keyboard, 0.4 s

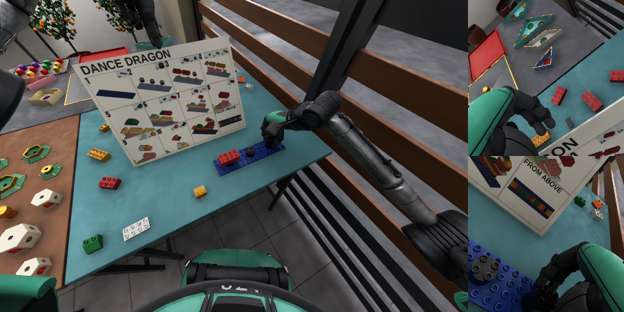R 121 406 351, 0 100 0, -43 0 90, 26, tips 15 24 124, 24 64 125, 5 66 125, -10 43 56, -22 42 51. L -210 163 493, 7 98 -16, 42 -18 -89, 32, tips 15 -22 125, 24 -70 126, 7 -69 126, -10 -40 65, -21 -39 59. Base. Head 3 44. Camera 1225, -1 82 57, 100 1 0

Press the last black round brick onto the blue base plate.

R> r37 z9 thumb 0 -6 0 index 0 8 0 middle 0 7 0 L> d5 f30 s10 x16 thumb 0 -8 0 index 0 9 0 middle 0 8 0
